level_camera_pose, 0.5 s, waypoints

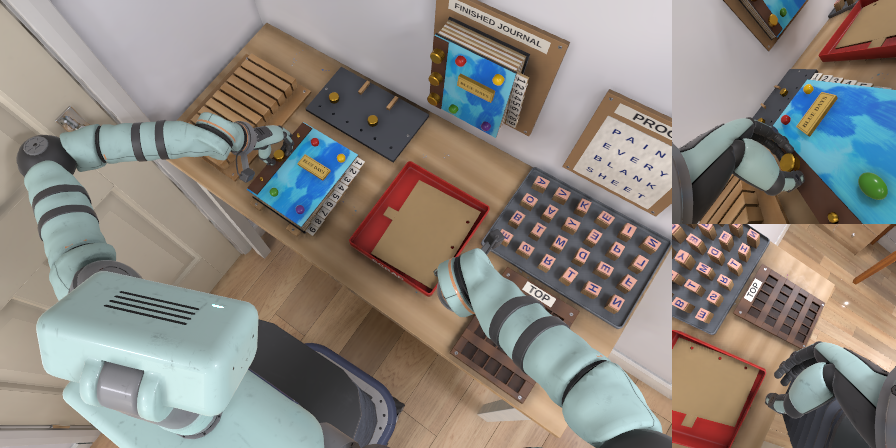R 74 867 227, -38 71 59, 39 71 -59, 20, tips 13 23 104, 20 56 105, 5 56 105. L -245 966 543, -1 100 -2, -74 -2 -68, 25, tips 13 -21 104, 20 -58 105, 5 -58 105. Base. Camera 1029, -12 92 36, 99 12 0
R518717307462571559539571441020t500500500i500500500m500500500 L439742386499600498426498432025t500500500i500500500m500500500 B500500500

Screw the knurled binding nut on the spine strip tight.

R518717307461571559539571441020t500499500i501500500m500501500 L439742386500600500510500401018t499496500i500504500m500504500
